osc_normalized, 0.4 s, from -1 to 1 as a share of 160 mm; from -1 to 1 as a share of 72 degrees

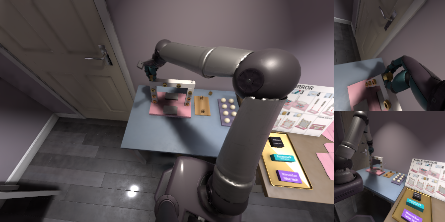R 466 450 262, -1 -1 -100, 54 84 -2, 19, tips 13 29 124, 24 62 125, 6 65 124, -9 40 59, -21 40 54. Base. Camera 6 180 745, 49 19 -85, 36 -93 0

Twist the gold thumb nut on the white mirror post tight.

[0.005, 0.002, -0.001, 0.001, -0.004, -0.568, 0.91, 0.004, 0.013, 0.000, -0.006, -0.017, -0.005, 0.000, -0.006, 0.001, -0.006, 0.006, -0.003, -0.003, 0.006, -0.008, 0.000, 0.000, 0.000]
